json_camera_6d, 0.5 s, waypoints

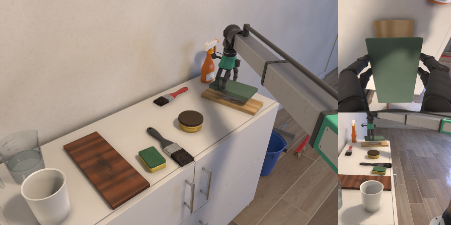R 271 -138 1320, 0 82 57, 59 -46 66, 103, tips 18 -59 148, 18 60 148, -18 59 148, -18 -60 148. Camera 708, 0 -83 -56
{"arm": {"position": [0.271, -0.138, 1.320], "rotation": [-0.807, -0.337, 0.485, 0.591, -0.458, 0.664], "gripper": 0.103, "thumb": [0.018, -0.059, 0.148], "index": [0.018, 0.060, 0.148], "middle": [-0.018, 0.059, 0.148], "ring": [-0.018, -0.060, 0.148]}}

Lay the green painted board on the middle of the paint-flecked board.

{"arm": {"position": [0.271, -0.098, 1.347], "rotation": [-0.813, -0.328, 0.481, 0.582, -0.462, 0.669], "gripper": 0.088, "thumb": [0.018, -0.021, 0.146], "index": [0.018, 0.000, 0.138], "middle": [-0.018, 0.000, 0.139], "ring": [-0.018, 0.000, 0.139]}}
